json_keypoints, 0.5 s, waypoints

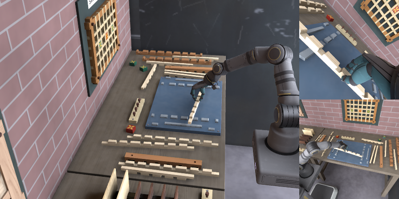R 450 -313 54, -1 0 -100, 99 -17 -1, 12, tips 13 26 105, 18 49 106, 3 51 105. Base. Camera 409 1294 1072, 16 -83 -54, -99 -17 -2
{"arm": {"points": [451.7, -312.7, 173.8, 434.7, -310.1, 54.0, 466.1, -315.5, 53.6], "thumb": [12.7, 25.7, 104.7], "index": [18.3, 49.3, 105.6], "middle": [3.4, 50.9, 105.0]}, "base": [0.0, 0.0, 0.000]}

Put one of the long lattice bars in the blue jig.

{"arm": {"points": [429.6, -359.9, 157.9, 419.4, -360.0, 38.0, 439.4, -360.4, 37.9], "thumb": [13.5, 30.0, 103.8], "index": [18.0, 45.8, 104.5], "middle": [3.5, 50.2, 105.5]}, "base": [0.0, -0.1, 0.000]}
